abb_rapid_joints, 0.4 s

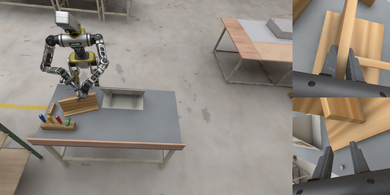R joints 18 28 -37 121 -143 65 58, 430 -29 115, 48 59 -65, 5 -76 -65, 31. L joints 75 10 -71 45 -83 68 -55, 608 -5 157, 9 -59 -80, -99 -15 0, 16. Torso joints 422. Base. Camera 1594 326 1437, -58 19 -79, 19 98 10
T_ROB_R: MoveAbsJ [18.0,27.5,-36.9,120.7,-142.7,65.2,57.9], vmax, fine, tool0;
T_ROB_R: g_MoveTo 30.9;
T_ROB_L: MoveAbsJ [75.1,10.2,-70.9,45.3,-82.6,67.8,-54.6], vmax, fine, tool0;
T_ROB_L: g_MoveTo 15.8;
Set_torso [422.4];
Set_base [0.0,0.0,0.0];

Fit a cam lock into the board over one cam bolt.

T_ROB_R: MoveAbsJ [21.8,11.8,-37.2,116.7,-146.7,87.9,85.2], vmax, fine, tool0;
T_ROB_R: g_MoveTo 27.9;
T_ROB_L: MoveAbsJ [75.2,9.3,-71.9,44.0,-83.4,68.0,-54.6], vmax, fine, tool0;
T_ROB_L: g_MoveTo 0.7;
